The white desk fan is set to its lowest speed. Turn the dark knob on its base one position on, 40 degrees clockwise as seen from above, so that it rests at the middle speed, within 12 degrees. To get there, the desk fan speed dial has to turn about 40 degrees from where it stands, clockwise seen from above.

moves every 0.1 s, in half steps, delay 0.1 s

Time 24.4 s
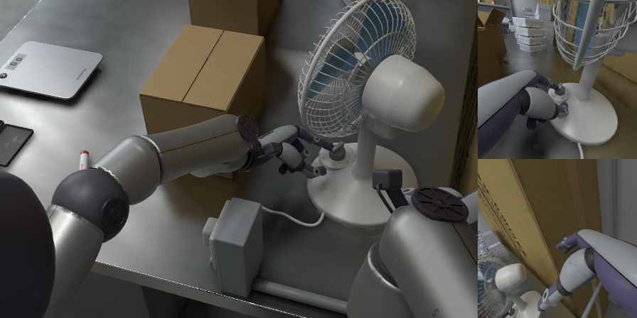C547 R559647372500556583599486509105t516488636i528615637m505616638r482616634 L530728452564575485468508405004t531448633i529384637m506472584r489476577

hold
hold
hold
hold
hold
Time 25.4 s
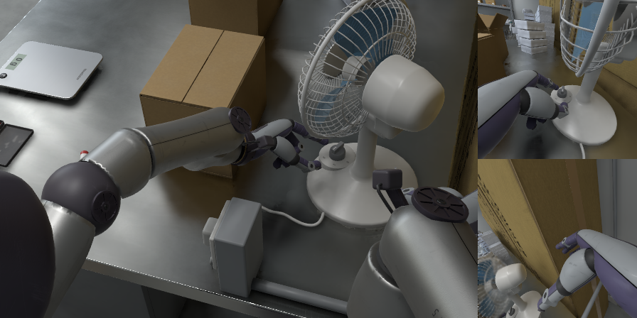C547 R559647372500556583599486509105t516488636i528615637m506616638r482616634 L527722452564575485468508406004t531448633i528385637m505472584r489476577

L463442467
L466454461495490497500
L470472460489480494500
L468470460488476490500
L462458461490474489500
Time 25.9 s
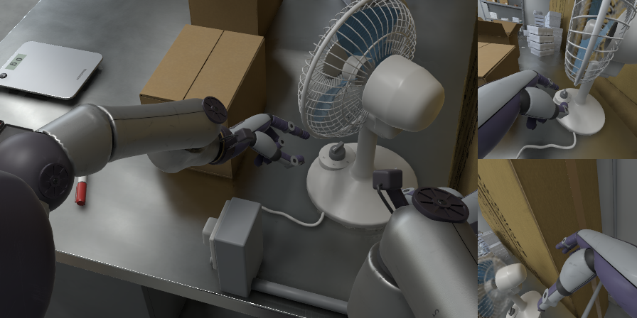C547 R559647372500556583599486509105t516488636i528615637m506616638r482616634 L518710443568572488478504402004t531448633i528385637m505472584r489476577

L458456464491474491500
L463460465493476493500
L468468472495480495500
L477476479497488496500
L488488488498494498500
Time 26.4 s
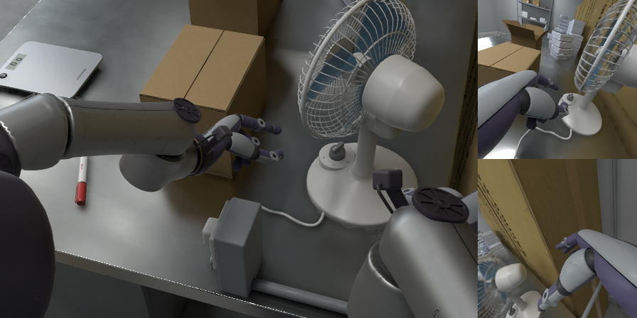C547 R559647372500556583599486509105t516488636i528615637m506616638r482616634 L508699435575566500501499400004t531448633i528385637m505472584r489476577

hold
L498502500
hold
hold
hold
